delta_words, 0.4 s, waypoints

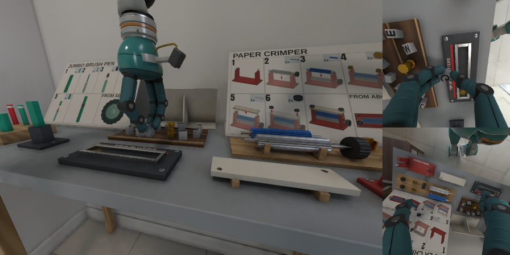R 156 -198 159, 0 100 0, -99 0 -13, 126, tips 0 -75 146, 12 74 147, -12 74 147. L -91 59 257, 0 100 0, -37 0 -93, 12, tips 0 15 145, 12 -10 144, -12 -17 147. Base. Camera 925, 0 26 97, 100 0 0

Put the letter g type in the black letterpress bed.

L right 25 down 6 near 50 cw 10 close 12t500495498i500500500m500509497 B500500500
